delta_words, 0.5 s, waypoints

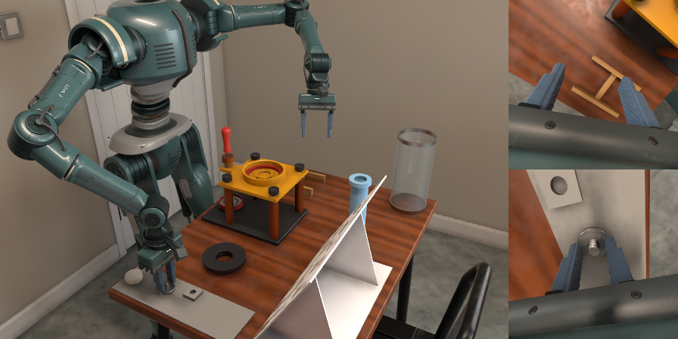R -247 789 893, 0 100 0, -53 0 -85, 29. L 169 597 1329, -4 96 -26, -99 1 17, 66. Base. Camera 818, -2 47 88, 100 4 0

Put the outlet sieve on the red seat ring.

R down 3 near 1 tipaway 0 close 29 L right 0 tipaway 0 B500500500
